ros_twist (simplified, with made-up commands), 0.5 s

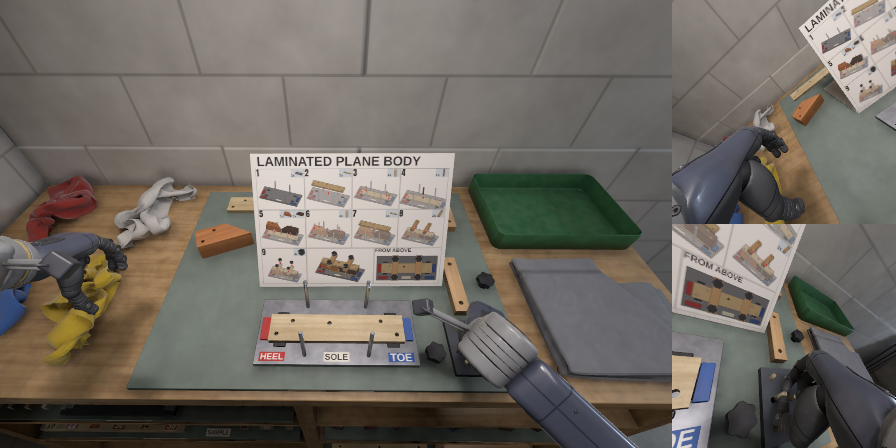R 378 -247 49, 0 0 -100, 84 -55 0, 0, tips 17 36 106, 19 54 108, 7 44 63, -10 41 56, -22 41 51. L 402 378 204, 0 0 -100, -100 0 0, 66, tips 15 -6 125, 24 -87 125, 7 -88 125, -10 -40 66, -21 -39 59. Base. Head 0 46. Camera 112 0 646, 69 0 -72, 0 -100 0

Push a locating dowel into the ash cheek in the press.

right_twist: {linear: {x: 0.044, y: 0.143, z: 0.064}, angular: {x: -0.02, y: -0.07, z: -0.12}}
right_gripper: {position: 0.000}
right_thumb: {thumb_x: 0.000, thumb_y: 0.000, thumb_z: 0.000}
right_index: {index_x: 0.000, index_y: 0.000, index_z: 0.000}
right_middle: {middle_x: 0.000, middle_y: 0.002, middle_z: -0.001}
right_ring: {ring_x: 0.001, ring_y: 0.003, ring_z: -0.002}
right_little: {little_x: 0.000, little_y: 0.000, little_z: 0.000}
left_twist: {linear: {x: 0.001, y: 0.001, z: 0.000}, angular: {x: 0.00, y: 0.00, z: 0.00}}
left_gripper: {position: 0.067}
left_thumb: {thumb_x: 0.000, thumb_y: 0.000, thumb_z: 0.000}
left_index: {index_x: 0.000, index_y: 0.000, index_z: 0.000}
left_middle: {middle_x: 0.000, middle_y: 0.000, middle_z: 0.000}
left_ring: {ring_x: 0.000, ring_y: 0.000, ring_z: 0.000}
left_little: {little_x: 0.000, little_y: 0.000, little_z: 0.000}
cmd_vel: {linear: {x: 0.000, y: 0.000}, angular: {z: 0.000}}
head: {pan: 0.00, tilt: 0.00}
